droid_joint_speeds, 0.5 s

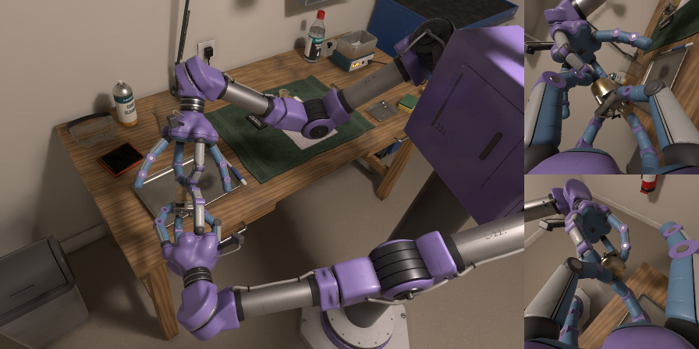R joints 39 10 82 98 -123 135, 717 -154 271, 24 70 -67, 31 -71 -63, 5, tips 0 -11 162, 116 0 176, 1 13 161, -116 0 177. L joints 52 -8 29 -128 102 121, 728 -112 239, -4 -100 -3, -95 4 -31, 38, tips 0 27 176, 60 0 179, -8 -31 178, -59 0 178. Camera 782 438 993, -27 -61 -75, -95 30 10

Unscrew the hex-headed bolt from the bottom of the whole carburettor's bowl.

[0.03, 0.07, 0.02, 0.07, -0.02, 0.01, 1.00, 0.000, 0.000, 0.000, 0.000, 0.000, 0.000, 0.000, 0.000, 0.000, 0.000, 0.000, 0.000, 0.00, 0.00, 0.00, 0.00, 0.00, 0.00, 0.88, 0.000, 0.000, 0.000, 0.000, 0.000, 0.000, 0.000, 0.000, 0.000, 0.000, 0.000, 0.000]
